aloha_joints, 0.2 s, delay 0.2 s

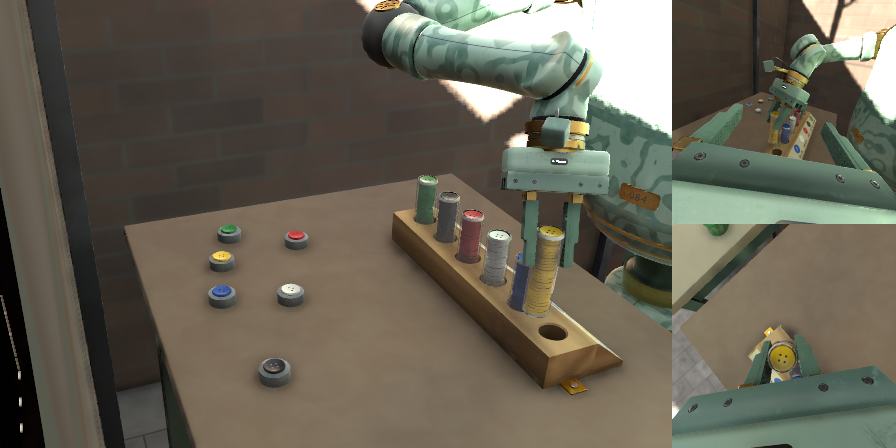R joints 79 18 -87 113 -152 92 22, 423 43 159, 30 31 -90, 72 -69 0, 31. L joints 4 53 0 117 -68 73 -98, 381 201 269, 14 -99 -7, -99 -13 -10, 110. Torso joints 360. Base. Camera 1056 435 562, -56 -69 -46, -78 62 2
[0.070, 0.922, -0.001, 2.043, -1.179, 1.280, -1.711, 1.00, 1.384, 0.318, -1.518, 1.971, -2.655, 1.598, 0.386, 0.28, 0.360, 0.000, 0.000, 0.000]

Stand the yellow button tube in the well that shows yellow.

[0.068, 0.922, 0.001, 2.043, -1.179, 1.280, -1.711, 1.00, 1.362, 0.272, -1.550, 1.969, -2.683, 1.584, 0.396, 0.19, 0.360, 0.000, 0.000, 0.000]
